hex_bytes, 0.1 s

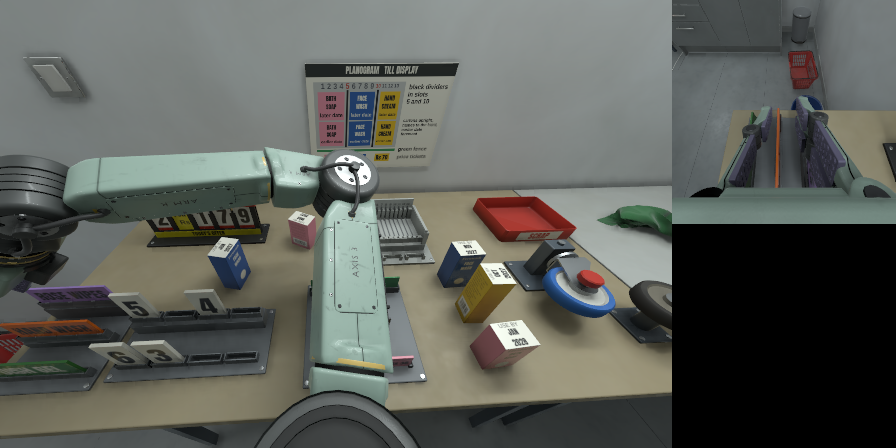R -507 296 192, -76 65 -4, -5 0 100, 30. Base. Camera 454, 0 65 76, 100 0 0

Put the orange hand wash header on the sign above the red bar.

7AF7E18617FB8097FAC1A800800800
